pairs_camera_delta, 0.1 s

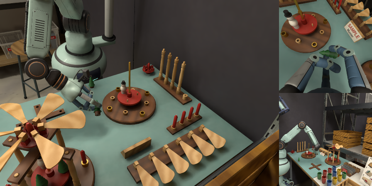R -172 44 790, 71 51 49, -20 81 -55, 29, tips 0 29 102, 17 9 147, -16 12 147. Base. Camera 1432, 4 -78 -62

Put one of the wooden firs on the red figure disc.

position x=+36 y=-22 z=+12 rotation rx=+17.7 ry=+9.3 rz=+2.7 grip=-15 thumb thumb_x=+0 thumb_y=+0 thumb_z=+0 index index_x=-11 index_y=-1 index_z=-4 middle middle_x=+9 middle_y=-2 middle_z=-4 | base forward=+0 left=+0 turn_left=+0.0
